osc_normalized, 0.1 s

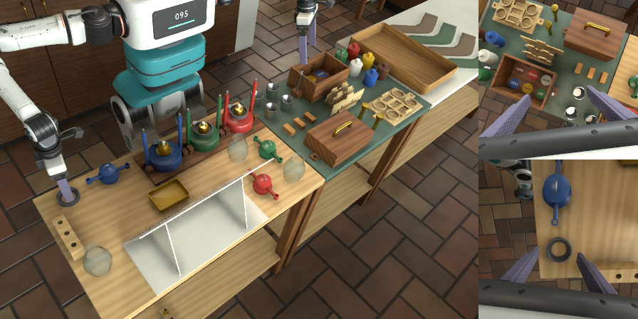R 281 -523 48, -1 1 -100, 98 -17 -1, 86. L 345 443 229, 22 13 -97, 50 -87 0, 128. Base. Camera 1107 -633 1059, -45 47 -76, 63 77 10

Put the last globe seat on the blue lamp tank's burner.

[-0.002, -0.003, -0.024, 0.000, 0.000, 0.000, -0.34, 0.000, 0.000, 0.000, 0.000, 0.000, 0.000, -1.00, 0.000, 0.000, 0.000]
